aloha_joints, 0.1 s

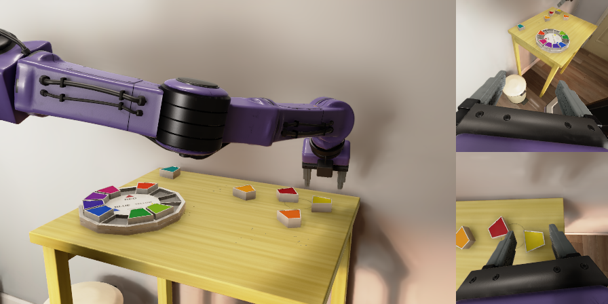R joints 114 117 66 61 87 59 -52, 262 -857 72, 55 -27 -79, -44 -90 0, 62. L joints 111 58 71 119 127 45 -68, 447 36 250, 4 -83 -56, -100 1 -10, 94. Torso joints 705. Camera -555 -445 382, 94 -21 -27, -22 -98 0
[1.942, 1.012, 1.242, 2.073, 2.218, 0.782, -1.186, 1.00, 1.998, 2.049, 1.146, 1.060, 1.521, 1.026, -0.908, 0.66, 0.705]

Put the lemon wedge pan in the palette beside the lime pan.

[1.942, 1.012, 1.242, 2.072, 2.218, 0.782, -1.186, 1.00, 2.046, 2.046, 1.074, 1.037, 1.546, 0.988, -0.921, 0.66, 0.705]
